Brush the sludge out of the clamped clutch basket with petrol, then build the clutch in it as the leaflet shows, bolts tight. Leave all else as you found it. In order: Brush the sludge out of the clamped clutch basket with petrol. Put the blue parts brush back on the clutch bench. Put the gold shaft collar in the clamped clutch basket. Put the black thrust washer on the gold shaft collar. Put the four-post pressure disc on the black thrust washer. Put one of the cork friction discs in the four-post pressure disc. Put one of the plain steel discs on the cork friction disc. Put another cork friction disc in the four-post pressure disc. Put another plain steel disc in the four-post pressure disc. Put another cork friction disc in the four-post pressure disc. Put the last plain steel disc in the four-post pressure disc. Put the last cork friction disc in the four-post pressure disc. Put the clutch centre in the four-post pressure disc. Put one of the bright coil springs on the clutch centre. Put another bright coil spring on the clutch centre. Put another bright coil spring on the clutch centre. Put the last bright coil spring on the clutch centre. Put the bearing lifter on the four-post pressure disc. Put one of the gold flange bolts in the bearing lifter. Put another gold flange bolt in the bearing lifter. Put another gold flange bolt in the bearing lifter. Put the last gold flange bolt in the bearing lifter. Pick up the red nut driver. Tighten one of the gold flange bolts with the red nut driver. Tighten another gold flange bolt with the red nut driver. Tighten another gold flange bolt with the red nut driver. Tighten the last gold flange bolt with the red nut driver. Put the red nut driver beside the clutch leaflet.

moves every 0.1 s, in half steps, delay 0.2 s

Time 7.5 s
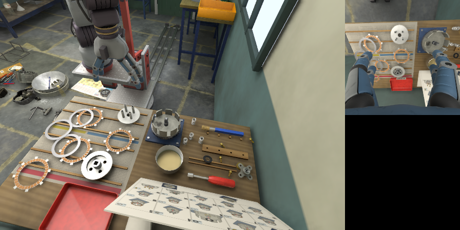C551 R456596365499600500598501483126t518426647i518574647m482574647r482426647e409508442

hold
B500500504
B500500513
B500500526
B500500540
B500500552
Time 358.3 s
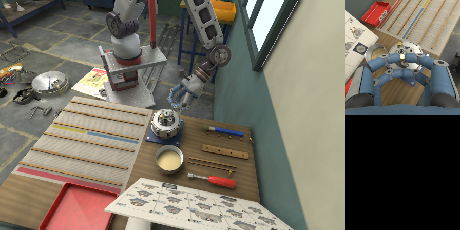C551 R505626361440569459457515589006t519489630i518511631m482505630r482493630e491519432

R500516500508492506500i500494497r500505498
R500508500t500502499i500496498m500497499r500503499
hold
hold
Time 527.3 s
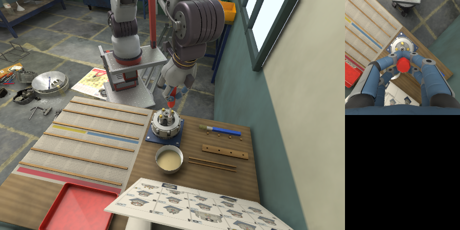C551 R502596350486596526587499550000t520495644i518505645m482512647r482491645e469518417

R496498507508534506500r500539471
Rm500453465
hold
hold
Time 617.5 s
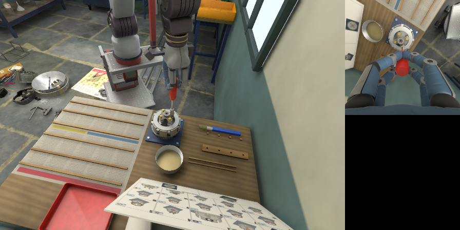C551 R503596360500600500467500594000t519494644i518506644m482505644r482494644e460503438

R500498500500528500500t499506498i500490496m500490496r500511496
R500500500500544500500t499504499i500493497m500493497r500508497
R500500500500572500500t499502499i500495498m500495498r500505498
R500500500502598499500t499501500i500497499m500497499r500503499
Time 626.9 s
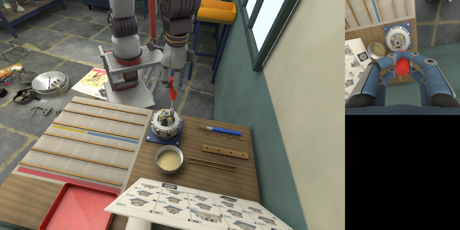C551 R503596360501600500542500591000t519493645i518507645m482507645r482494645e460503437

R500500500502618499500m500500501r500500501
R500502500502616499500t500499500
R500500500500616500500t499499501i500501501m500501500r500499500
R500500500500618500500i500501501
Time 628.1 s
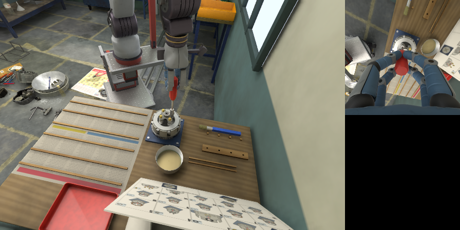C551 R503596360500600500508500400002t519491646i518509646m482509646r482493646e460503437

R500500500502618499500
R500500500500616500500
R500500500500616500500
R500500500502618499500
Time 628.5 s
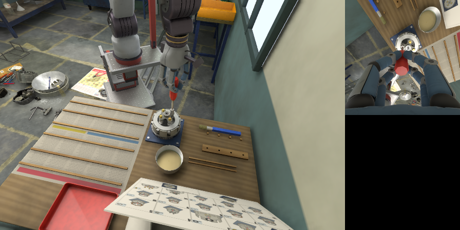C551 R503596360500600500437500422002t519491646i518509646m482509646r482493646e460503437

R500500500502618499500
R500500500500616500500
R500500500500616500500
R500500500502616499500
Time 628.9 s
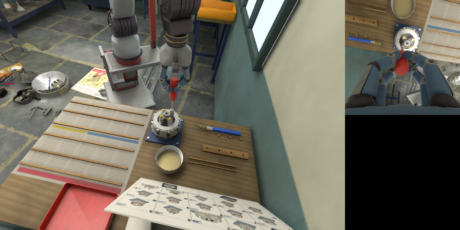C551 R503596360500600500400500509002t519491646i518510646m482509646r482493646e460503437

R500500500502582499500
R500500500500536500500
hold
hold
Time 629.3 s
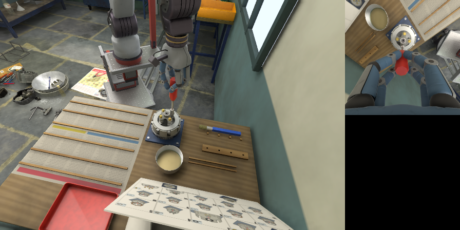C551 R503597360500600500435500576002t519491646i518510646m482509646r482493646e460503437

hold
Rt499499500i500501500m500501500r500499500
Rt499496500i500504500m500504500r500495500
Rt499493500i500506500m500507500r500491500
Rt500493500i500506501m500507501r500491501
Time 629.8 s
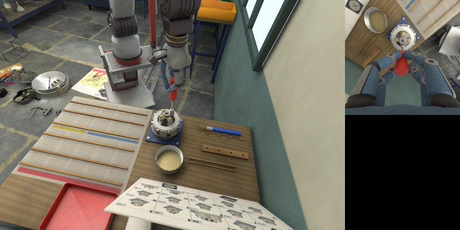C551 R503597360500600500438500578003t519491646i518510646m482509646r482493646e460503437

Rt500495500r500492501
Rt499497500r500494501
Ri500501500m500501500r500495501
hold
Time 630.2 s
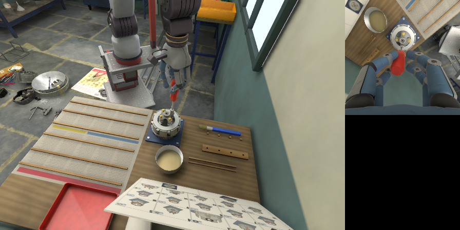C551 R503597360500600500438500578016t519483647i518516647m482515647r482485646e460503437

R500500500500486500500
R500500500500466500500t500501500r500499500
R500500500500436500500r500502500
R500500500498404501500
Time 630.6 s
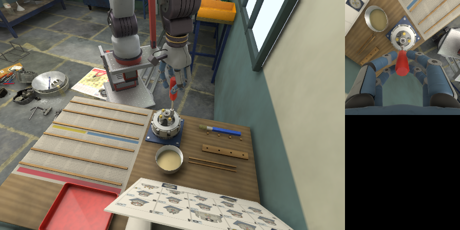C551 R503596360500600500435500576019t518482647i518516647m482516647r482481647e460503437

R500500500498386501500t500501500
R500500500498382501500
R500500500500382500500
R500500500500380500500
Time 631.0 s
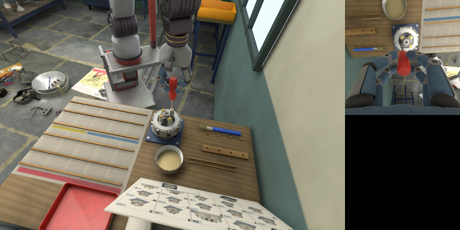C551 R503596360500600500402500521018t518483647i518516647m482516647r482482647e460503438

R500502500498380501500
R500500500498382501500
R500500500498382501500
R500500500500380500500
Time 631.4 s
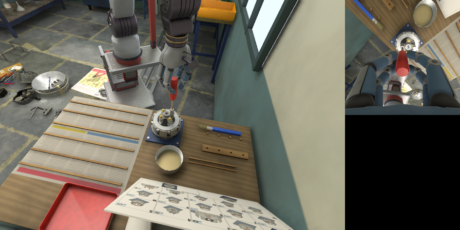C551 R503597360500600500429500429017t518483647i518516647m482516647r482483647e460503437

R500500500500380500500
R500500500498382501500
R500500500498382501500
R500500500498380501500
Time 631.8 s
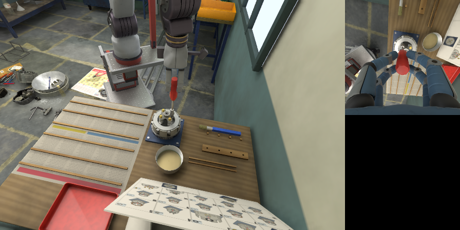C551 R503597360501600500499500400017t518483647i518516647m482516647r482483647e460503437

R500500500498380501500
R500500500499382502500
R500500500501382502500
R500500500500380500500
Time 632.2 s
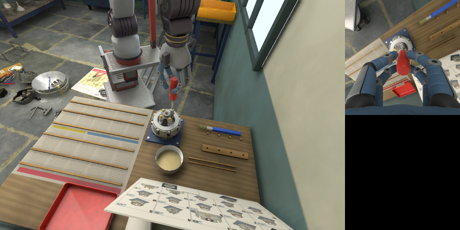C551 R503597360501600499577499437017t518483647i518516647m482516647r482483647e460503438

R500500500500380500500
R500500500498382501500
R500500500498382501500
R500498500498382501500
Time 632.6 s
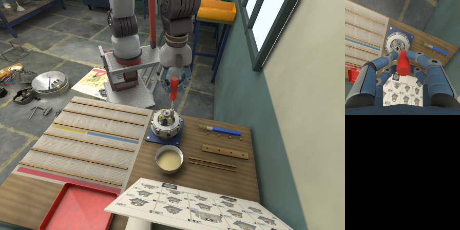C551 R503597360500600500595500531017t518483647i518516647m482516647r482483647e460503437

R500500500498380501500
R500500500500382500500
R500500500501416502500
R500502500500464500500
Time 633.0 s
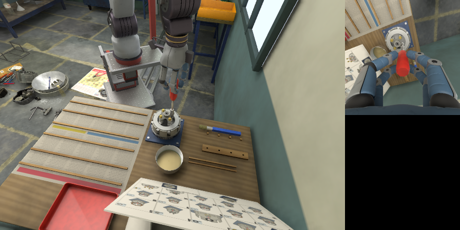C551 R503596360501600500536500593017t518483647i518516647m482516647r482483647e460503438

hold
R500500500500500500500
Ri500499500m500499500r500502500
Rt500504500i500496500m500496500r500505500
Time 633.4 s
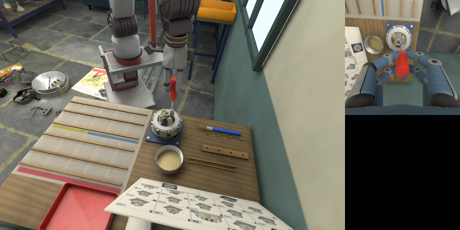C551 R503597360501600500510500599017t518483647i518516647m482516647r482483647e460503437

Rt500505500i500495500m500495500r500506499
Rt500505500i500495500m500495500r500506499
Rt500502500i500497499m500497499
Rt500510496i500485494m500485494r500515494
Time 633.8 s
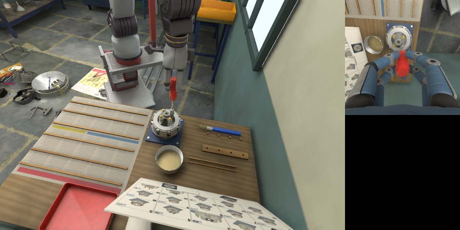C551 R503597360500600500510500599010t518487647i518513647m482513647r482487647e460503437

Rt500517491i500476487m500476487r500525487
R500500500500506500500i500477488m500477488
R500500500500514500500t500512494i500482490m500482490r500519490
R500498500500528500500t500510495i500484492m500484492r500517491
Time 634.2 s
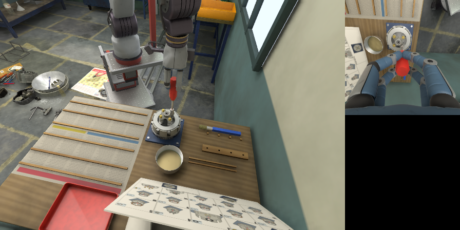C551 R503597360500600500510500599000t519493645i518506644m482506644r482494645e460503437

R500498500500546500500t500509496r500517492
R500500500500572500500i500485493m500485493r500516492
R500500500500598500500t499508497i500486494m500486494r500515493
R500500500502612499500i500487494m500487494r500514493
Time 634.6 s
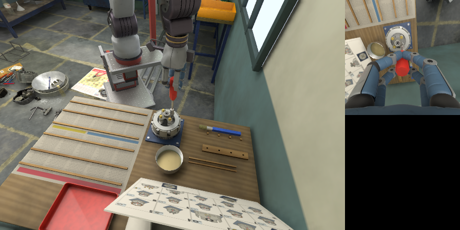C551 R503597360501600500531500595000t519494644i518506644m482506644r482494645e460503437

R500500500502616499500t499507497i500489495m500489495r500512494
R500500500502616499500t499505498i500491496m500491496r500510496
R500500500500616500500t499503499i500494498m500494498r500507498
R500500500500618500500t500502499i500496498m500496498r500505498
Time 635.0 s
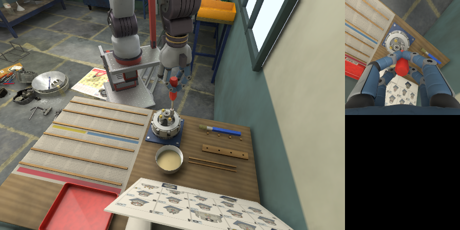C551 R503597360500600500589500545000t519494645i518506645m482506645r482494645e460503437

R500502500502618499500t500501500i500498499m500497499r500503499
R500502500502616499500i500499500m500499500r500502499
R500500500502616499500t499500500i500499500m500499500r500501499
R500500500500616500500t499499500i500500501m500500501r500501500
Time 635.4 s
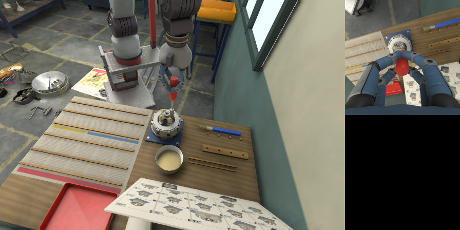C551 R503597360500600500587500451000t519493645i518506645m482507645r482493646e460503437

R500500500500618500500r500499500
R500500500499618498500i500501500m500501500
R500500500501616498500
R498500501502616499500
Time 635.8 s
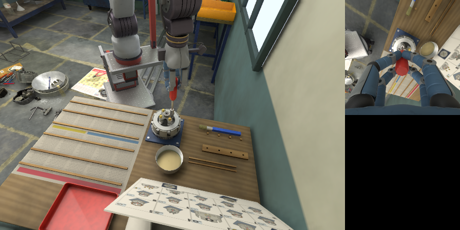C551 R503597360500600500529500404000t519492646i518507646m482507646r482492646e460503437

R500500500502616499500
R500500500500618500500t500501500i500499500m500499500r500501500
R500500500500618500500t500502500i500498499m500497499r500503499
R500500500502616499500
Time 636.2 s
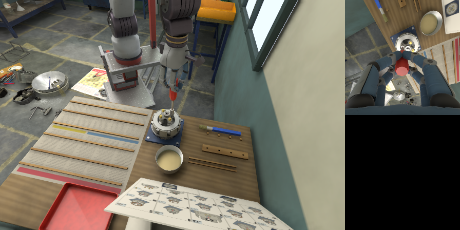C551 R503597360501600500437500423000t519492645i518507645m482507646r482492646e460503437

R500500500502616499500t499501500m500498500
R500500500500616500500t499500500i500499500m500499500r500501500
R500500500500618500500i500500501m500501500
R500500500502618499500t500499500r500500501
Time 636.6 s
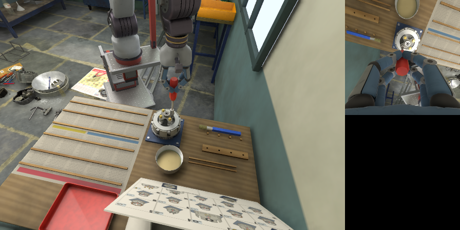C551 R503597360500600500400500499000t519493646i518507645m482507646r482493646e460503437

R500500500502616499500i500501500
R500500500500582500500r500499500
R500502500500536500500
Rm500499500r500499500
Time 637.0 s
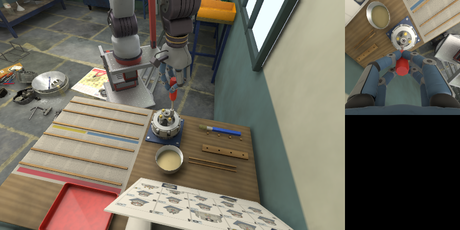C551 R503597360500600500432500574001t519490646i518507646m482509646r482494646e460503437

R500500500
Rm500498500
Rt499500500i500502501m500499500r500499501
Rt499497500i500505501m500504500r500494501
Rt499493500i500509501m500508500r500490501
Rt500493500i500509501m500508500r500490501
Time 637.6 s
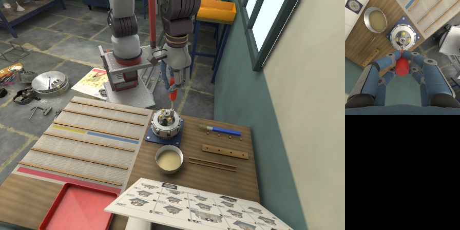C551 R503597360500600500438500579001t519490646i518507646m482509646r482493646e460503437

Rt500495500i500507500r500491500
Ri500503500r500496500
Rr500499500
hold
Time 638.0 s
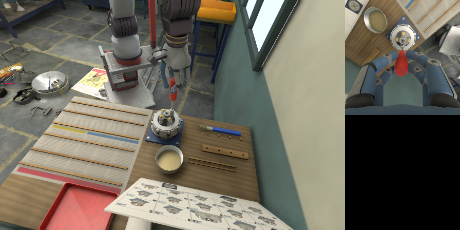C551 R503597360500600500438500579017t518483647i518516647m482516646r482484647e460503437

Rt500501500
hold
R500500500500486500500
R500500500500466500500
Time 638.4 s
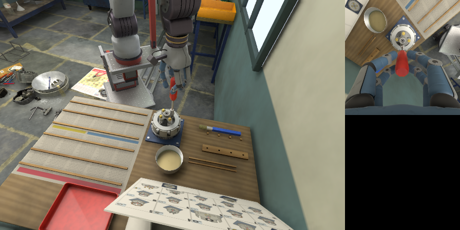C551 R503597360500600500438500579019t518482647i518517647m482517646r482482647e460503437

R500500500500436500500
R500500500498406501500
R500500500498388501500
R500500500498384501500
